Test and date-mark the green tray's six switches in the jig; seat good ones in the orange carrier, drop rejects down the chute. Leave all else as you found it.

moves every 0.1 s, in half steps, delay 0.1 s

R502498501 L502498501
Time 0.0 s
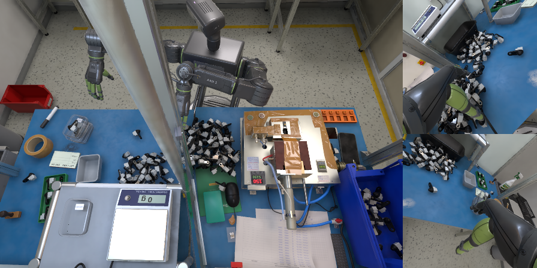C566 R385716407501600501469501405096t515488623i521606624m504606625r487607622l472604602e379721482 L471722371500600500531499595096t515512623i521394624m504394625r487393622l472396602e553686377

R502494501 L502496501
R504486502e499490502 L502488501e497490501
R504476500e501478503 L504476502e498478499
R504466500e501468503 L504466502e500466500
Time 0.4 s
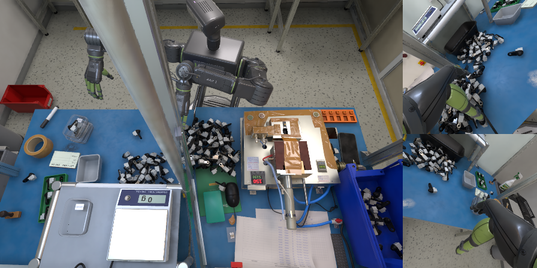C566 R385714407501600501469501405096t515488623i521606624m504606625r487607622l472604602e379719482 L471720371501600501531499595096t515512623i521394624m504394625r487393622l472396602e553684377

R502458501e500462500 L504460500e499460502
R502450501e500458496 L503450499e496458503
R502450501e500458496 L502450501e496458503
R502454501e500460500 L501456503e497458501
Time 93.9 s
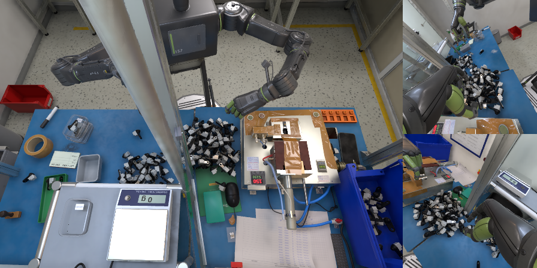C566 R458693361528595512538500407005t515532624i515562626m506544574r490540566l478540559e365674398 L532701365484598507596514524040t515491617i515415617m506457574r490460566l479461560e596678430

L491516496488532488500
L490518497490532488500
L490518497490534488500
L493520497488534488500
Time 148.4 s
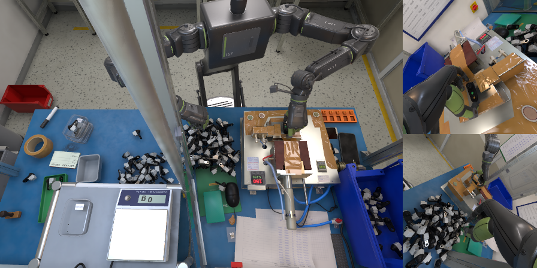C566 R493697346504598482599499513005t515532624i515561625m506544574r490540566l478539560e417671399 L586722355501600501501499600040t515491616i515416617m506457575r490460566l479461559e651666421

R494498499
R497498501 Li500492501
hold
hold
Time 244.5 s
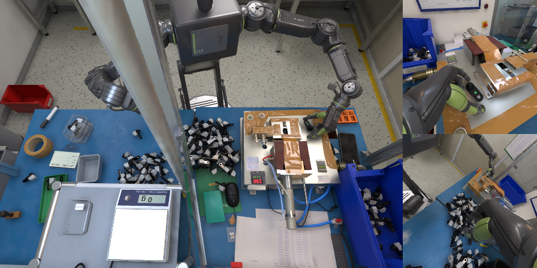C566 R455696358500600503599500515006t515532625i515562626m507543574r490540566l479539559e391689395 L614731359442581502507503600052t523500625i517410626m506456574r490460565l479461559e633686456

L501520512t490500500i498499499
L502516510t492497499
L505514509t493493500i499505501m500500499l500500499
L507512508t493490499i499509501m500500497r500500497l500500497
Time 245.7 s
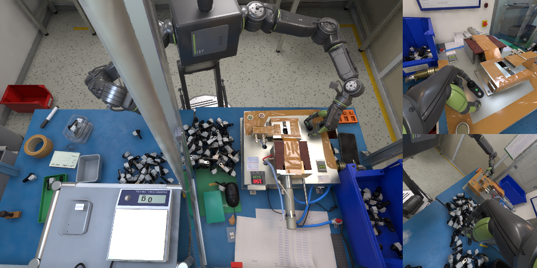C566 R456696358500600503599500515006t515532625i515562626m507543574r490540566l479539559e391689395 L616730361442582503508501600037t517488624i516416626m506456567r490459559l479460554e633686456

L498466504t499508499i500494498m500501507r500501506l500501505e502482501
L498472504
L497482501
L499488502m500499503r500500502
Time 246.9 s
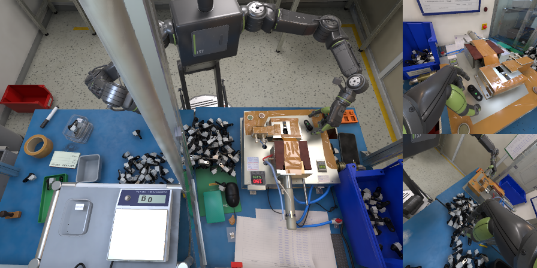C566 R456696358500600503599500515006t515532625i515562626m507543574r490540566l479539559e391689396 L615724361442582503508501600047t515495623i515410624m506456574r490460566l478461559e634683457

L497494501499496493500t501497496i500505494
L495490502501490485500t501495498i500503500l501500500
L493486505502486479500t501494501i500506500m500500497r500500498l501500498
L491484505502482472500t500499498i500501497m499500500r499500500l501500500
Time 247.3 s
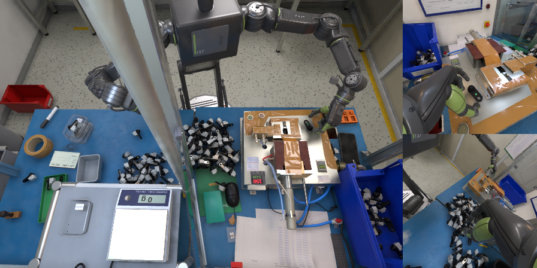C566 R456696358500600503599500515006t515532625i515562626m507543574r490540566l479539559e391689396 L615723361448586501503501600042t515492621i515414622m506456574r490460566l479461559e634682459

L489484504501480470500t500499498i500501499m499500500r499500500
L489486504501480470500t500496497i500502499m500500499r500499499l500500499
L490490502501480470500t499501498i499498500m501500501r501500500l500500501
L490494502501480470500t500498500i500503499m501500499r500500499l500500499
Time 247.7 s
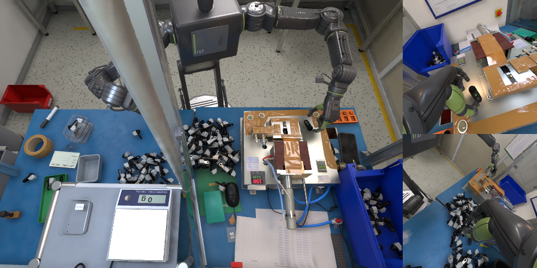C566 R456696358500600503599500515006t515532625i515562626m507543574r490540566l479539559e391689396 L614721361469595496488500599037t516489619i515417621m506456573r490460565l479461558e635678463

L490496502501480470500t500498500i500504498m500500497r500500497l500500498
L492498503502482472500t500502500i500498500m500500501r500500501l500500501
L493498501501484476500t500499499i500500501m500500501r500500501l500500501
L493498501501488480500t500498499i500501500m500500498r500499498l500499499
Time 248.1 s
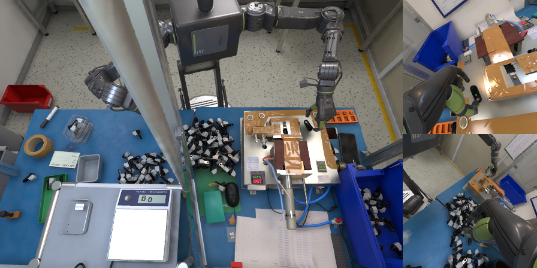C566 R456696358500600503599500515006t515532625i515562626m507543574r490540566l479539559e391689396 L613721361493600494474504596038t515489619i515417620m506456573r490460565l478461559e634676461

L495498502501490485500m500500497r500500497l501500497
L497498501501494489500m500500497r500500497l501499497
L499498502m500500497r500500497l501499498
Lm500500497l500500498
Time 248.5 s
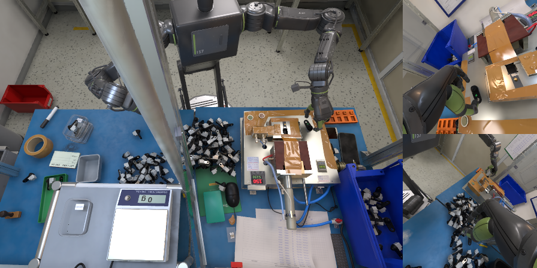C566 R456696358500600503599500515006t515532625i515562626m507543574r490540566l479539559e391689396 L613721361502600494469506595033t515486618i515420620m506456570r490460562l479460556e634676459

Lm500500497r500500497l500500498
Lm500500497r500499498l500500498
L499498502500498500500r500499498l500499498
Lm500499498
Lr499499499
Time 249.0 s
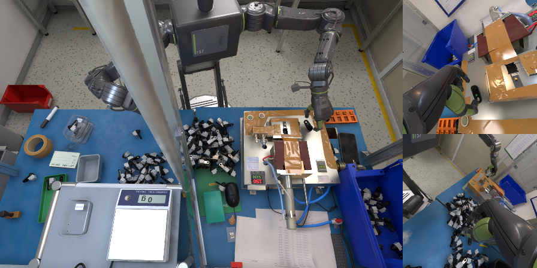C566 R456696358500600503599500515006t515532625i515562626m507543574r490540566l479539559e391689396 L613721361502600494469506595033t515486618i515420620m506456566r490459559l479459553e634676458

hold
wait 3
L501514503
L503528504
L502530505
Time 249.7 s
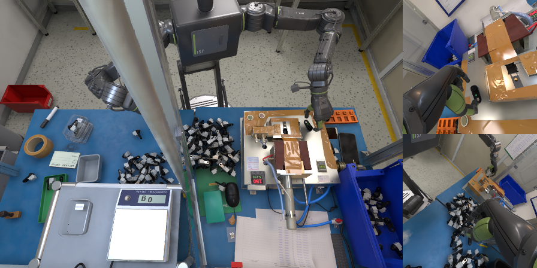C566 R456696358500600503599500515006t515532625i515562626m507543574r490540566l479539559e391689396 L613722361502600494469506595033t515486618i515420620m506455565r490458558l478459552e634676458

L500528504e499498502
L501524503e501502498
L499516502e499504497
L499508502
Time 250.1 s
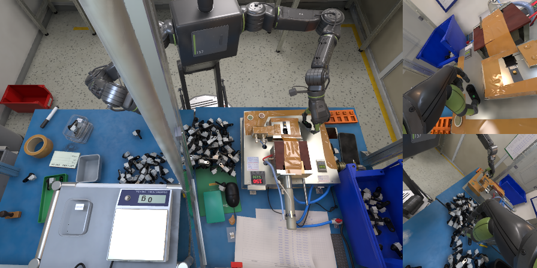C566 R456696358500600503599500515006t515532625i515562626m507543574r490540566l479539559e391689396 L613729361502600494469506595033t515486618i515420620m506455565r490458558l478459552e634677459

hold
hold
hold
Lt500502500i500499500
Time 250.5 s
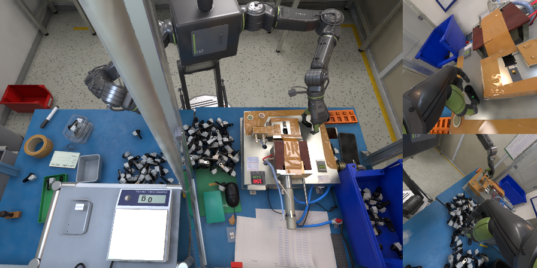C566 R455696358500600503599500514006t515532625i515562626m507543574r490540566l479539559e391689396 L613729361502600494469506595032t515485618i515420620m506455565r490458558l478459552e634677458

Lt500501500i501500500
Li500501500
hold
hold
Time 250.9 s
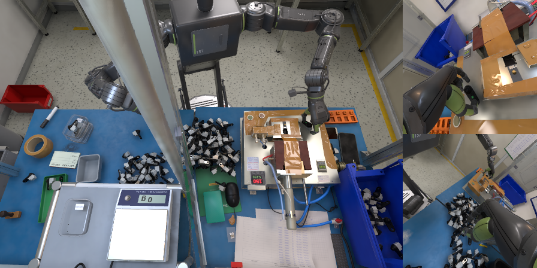C566 R455696358500600503599500515006t515532625i515562626m507543574r490540566l479539559e391689396 L613729361502600494469506595032t515485617i516420620m506455565r490458558l478459552e634677458

hold
hold
hold
hold
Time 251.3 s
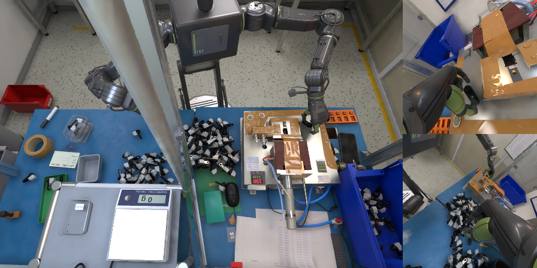C566 R455696358500600503599500515006t515532625i515562626m507543574r490540566l479539559e391689396 L613729361502600494469506595032t515485617i515421620m506455565r490458558l478459552e634677458

hold
hold
hold
hold
hold
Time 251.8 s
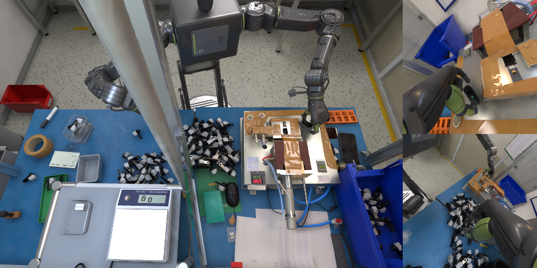C566 R455696358500600503599500515006t515532625i515562626m507543574r490540566l479539559e391689396 L613729361502600494469506595032t515485617i515421620m506455565r490458558l478459552e634677458

hold
hold
hold
hold
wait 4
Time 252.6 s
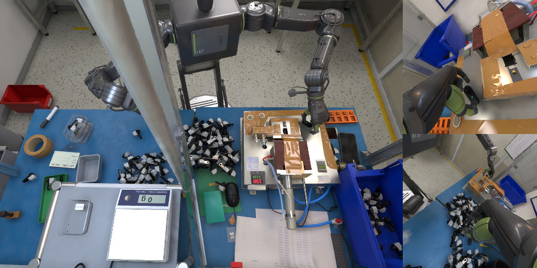C566 R455696358500600503599500515006t515532625i515562626m507543574r490540566l479539559e391689396 L613729361502600494469506595032t515485617i515421620m506455565r490458558l478459552e634677458

hold
hold
hold
hold
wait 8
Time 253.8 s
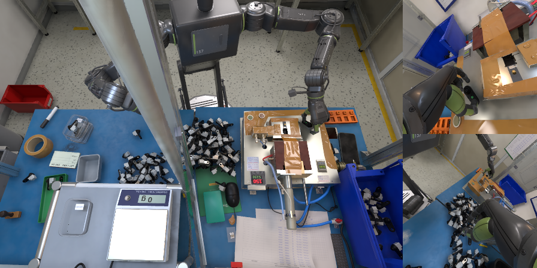C566 R455696358500600503599500515006t515532625i515562626m507543574r490540566l479539559e391689396 L613729361502600494469506595032t515485617i515421620m506455565r490458558l478459552e634677458

hold
hold
hold
hold
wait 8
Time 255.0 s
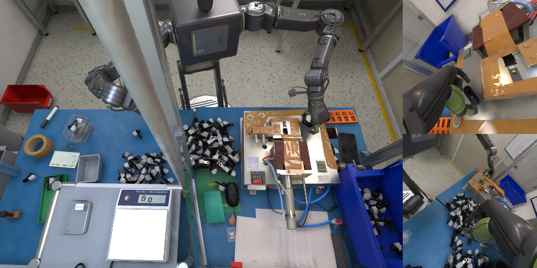C566 R455696358500600503599500515006t515532625i515562626m507543574r490540566l479539559e391689396 L613729361502600494469506595032t515485617i515421620m506455565r490458558l478459552e634677458

hold
hold
hold
hold
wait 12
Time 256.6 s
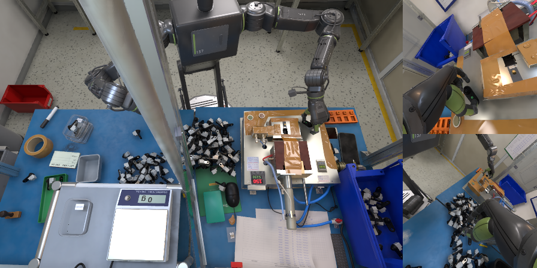C566 R455696358500600503599500515006t515532625i515562626m507543574r490540566l479539559e391689396 L613729361502600494469506595032t515485617i515421620m506455565r490458558l478459552e634677458

hold
hold
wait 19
L501494503t498500501
L501484503t501503502i500498501m500501502r500500501l500500501
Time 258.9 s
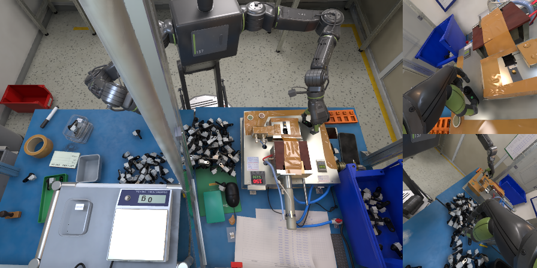C566 R455696358500600503599500515006t515532625i515562626m507543574r490540566l479539559e391689396 L613729361502600495469506595032t515485617i515421620m506455565r490458558l478459552e634677458

L501468503t501506505i500493504m500501505r500500502l500500503
L498458504t501510506i500490505m500502508r500501506l501502504
L498460504t501509505i500492504m500500507r500501504l500501503
L499468502m500500505
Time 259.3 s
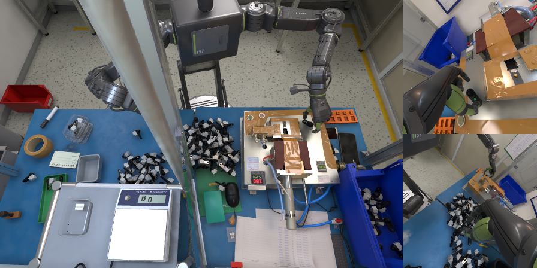C566 R456696358500600503599500515006t515532625i515562626m507543574r490540566l479539559e391689396 L613724361502600494469506595041t515491622i515414623m506457569r490459560l478459555e634676459

L499482502t500502501r500500502l500500502
hold
Lt499500500r500500502
Lr500500502l501500501
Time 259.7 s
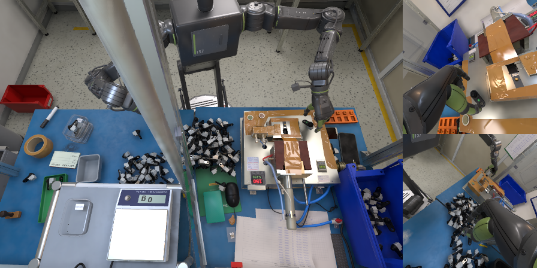C566 R456696358500600503599500514006t515532625i515562626m507543574r490540566l479539559e391689396 L613720361502600494469506595048t515496625i515410625m506457574r490459564l478460558e634675459

Ll501500501
hold
Lr500501501
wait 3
L499496506495496497500t501497496i500505493
L498494513491490496500t501493495i500506497
L496494518486486493500t501483499i501516500m500500498r500499498l500500499
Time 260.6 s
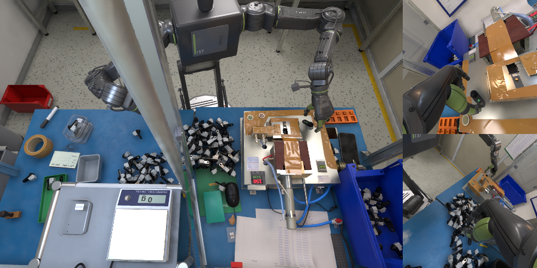C566 R456696358500600503599500515006t515532625i515562626m507543574r490540566l479539559e391689396 L613720361503600493468508594046t515496624i515412624m506457574r490460566l479460559e634675459

L494494522482484491500t500500498i500500497m500499500r500499500l500501501
L493498523482482491500t499497499i500503499l500501500
L494504522481482493500t500489496i501510496m500500498r500500498l500500499
L496506518485484495500t499500497i500498500m500501500r500501500l501500500
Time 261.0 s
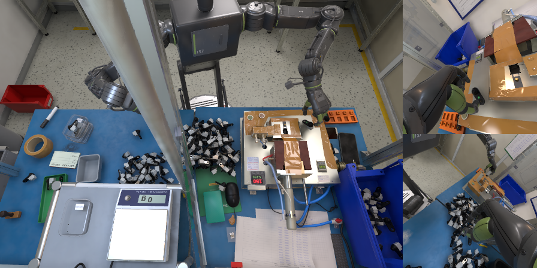C566 R456696358500600503599500515006t515532625i515562626m507543574r490540566l479539559e391689396 L612719366511597480456523587035t515487620i515419620m506456574r490459566l478461559e635677464

L496506513487488494500t501493498i501506498m500501498r500500498l501499499
L496504509491492496500t501489498i501511497m500500497r500500497l501500497
L498504508495494497500t500507500i500494500m500500501r500500501l500500501
L499500506t500507497i500496495
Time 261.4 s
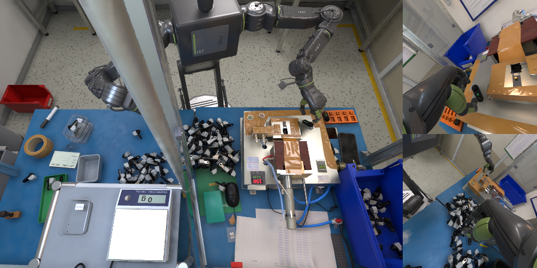C566 R456696358500600503599500515006t515532625i515562626m507543574r490540566l479539559e391689396 L612721367516595473450531581022t516479618i516427619m506457572r490460564l479461558e635678465

Lt499511494i499487496r500500502l500500502
Lt498508499i499492499r500500501l500500501
Lt500506501
hold
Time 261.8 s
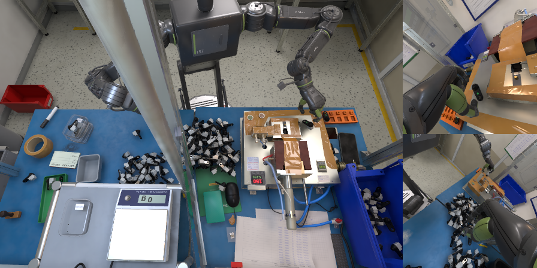C566 R456696358500600503599500515006t515532625i515562626m507543574r490540566l479539559e391689396 L612721368517595472449532580034t515487614i516418615m506457574r490460566l479461559e635678465

L499498502498500499500t499501501
Lt498500500
Lt500500499
Lt501500499
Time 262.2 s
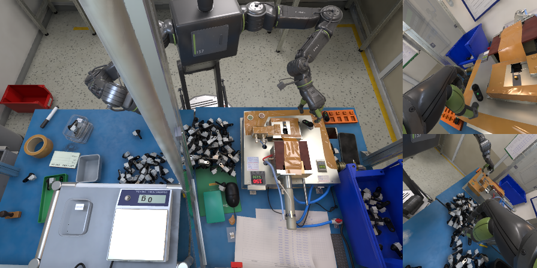C566 R456696358500600503599500515006t515532625i515562626m507543574r490540566l479539559e391689396 L612721368517594472450533580040t514491617i515415617m506457574r490460566l478461560e635678465

hold
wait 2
L504514495
L507530490
L508532488502500501500
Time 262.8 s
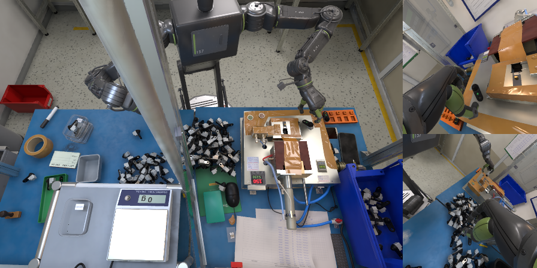C566 R456696358500600503599500515006t515532625i515562626m507543574r490540566l479539559e391689396 L612722367517594472450533580040t515491616i515415617m506457574r490460566l478461560e635679465

L507524490
L507520495
L504516495
L503508499
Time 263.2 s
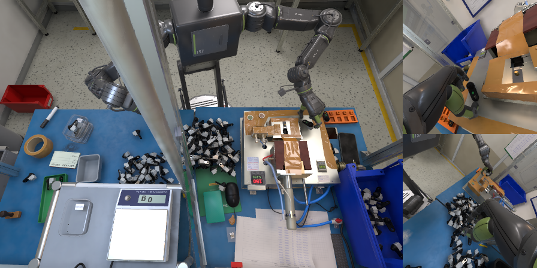C566 R456696358500600503599500515006t515532625i515562626m507543574r490540566l479539559e391689396 L614728365517595473449532580040t515491616i515415617m506457574r490460566l478461560e635680463

Lt500501501
L500504500
hold
Lt501502501
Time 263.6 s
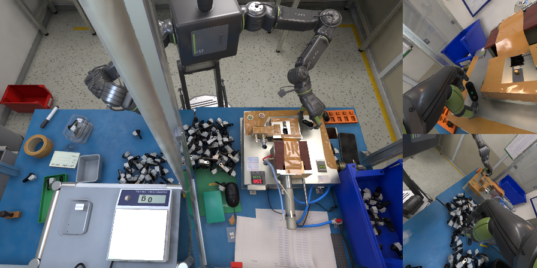C566 R455696358500600502599500514006t515532625i515562626m507543574r490540566l479539559e391689396 L614729364517595472449532580039t514490616i515415617m506457574r490460566l478461560e635681462

hold
Lt501499498i500505493
Lt501496493
L501504503i500505493
Lt501496493i501504495
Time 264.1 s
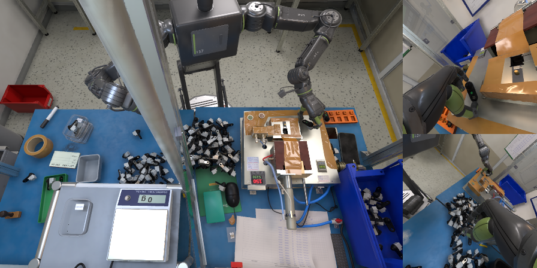C566 R455696358500600503599500515006t515532625i515562626m507543574r490540566l479539559e391689395 L614730364517595473449532580036t515489614i515419612m506457574r490460566l478461560e635681462

Lt501496496i501504497
Lt501499499i500500499
Lt500497500i500502501r500500499
Lt500494500i501506500m500500497r500500497l501499498
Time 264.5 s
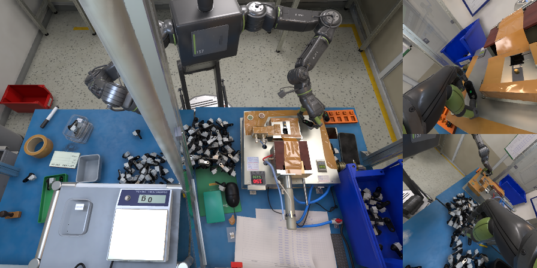C566 R456696358500600503599500515006t515532625i515562626m507543574r490540566l479539559e391689396 L614730364517595472449532580031t516485608i516421608m506457574r490460566l478461560e635681462

Lt500492499i501509499
L500500500m500500497r500500497l501500497
L500502500m500500497r500500497l501500498
Li501507498m500500497l500500498
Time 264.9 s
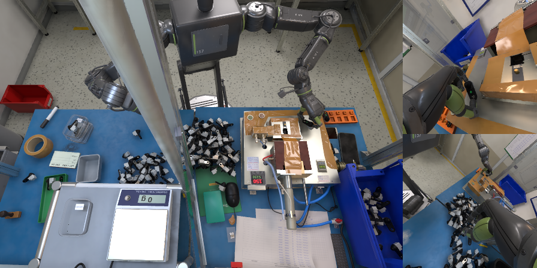C566 R456696358500600503599500514006t515532625i515562626m507543574r490540566l479539559e391689396 L614730364517595472449532580031t516485609i516422609m506457571r490460563l479460557e635681462

L500502500m500500497r500500497l500500498
Lm500500497l500500498
L502504501m500500497r500499497l500499498
hold
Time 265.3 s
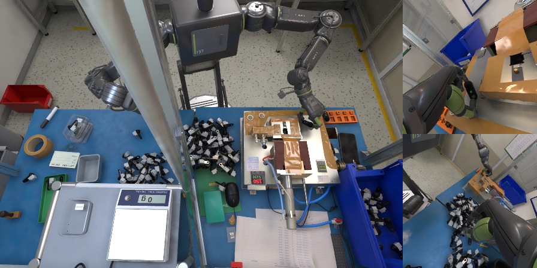C566 R456696358500600503599500515006t515532625i515562626m507543574r490540566l479539559e391689396 L614731364517595472449532580031t516485609i516422608m506457567r490460560l479460555e635681462

Lm500500497r500499498l500499498
L501498503
L498492504m500499498r500499498l500499498
L498488504e502490501
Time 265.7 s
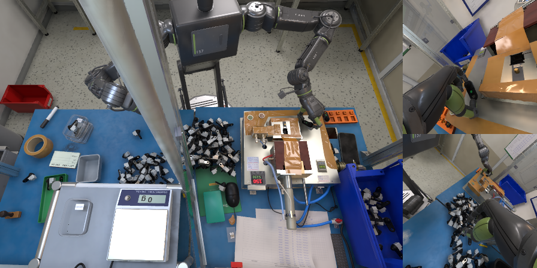C566 R456696358500600503599500515006t515532625i515562626m507543574r490540566l479539559e391689396 L614730364517595472449532580031t516485609i516422608m506456563r490459557l478459552e635681462

L498484504
L498482504m500499499r499499499
L498484504
L501488503
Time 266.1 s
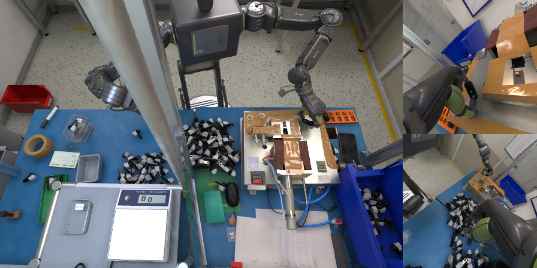C566 R456696358500600503599500515006t515532625i515562626m507543574r490540566l479539559e391689396 L614728364517595472449532580031t516485609i516422608m506455563r490458556l478458551e635680462

L502492501
hold
L499496502
hold
hold
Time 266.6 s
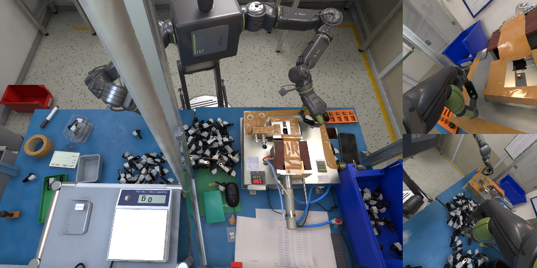C566 R456696358500600503599500514006t515532625i515562626m507543574r490540566l479539559e391689396 L614727364517595472449532580032t516485609i516422608m506455562r490458556l478458551e635679463

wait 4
L501482503
L506466505502502501500
L524466514507510503500
L547478523513518504500
